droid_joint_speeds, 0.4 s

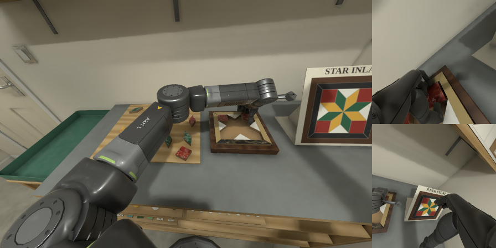R joints 133 18 -83 57 -95 95 -141, 599 -117 1229, 0 0 -100, 100 0 0, 96, tips 15 -12 123, 21 106 124, 4 106 125, -13 107 122, -28 104 102. L joints 101 15 -95 64 58 -80 81, 688 113 879, 0 0 -100, -88 -48 0, 27, tips 17 -18 108, 16 -76 108, 6 -45 63, -10 -42 56, -22 -42 51. Torso joints 200. Base. Head 36 35. Camera 136 51 1292, 58 48 -66, 58 -81 -8

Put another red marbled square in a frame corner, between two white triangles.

[0.00, 0.00, 0.00, -0.01, 0.00, 0.00, -0.01, 0.00, 0.000, 0.000, 0.000, 0.000, 0.000, 0.000, 0.000, 0.000, 0.000, 0.000, 0.000, 0.000, 0.000, 0.000, 0.000, -0.01, -0.03, 0.00, -0.06, 0.00, 0.02, -0.03, 0.70, 0.000, 0.034, 0.011, -0.005, -0.033, 0.010, 0.000, 0.000, 0.000, 0.000, 0.000, 0.000, 0.000, 0.000, 0.000, 0.000, 0.000, 0.000, 0.000, 0.00, 0.00]
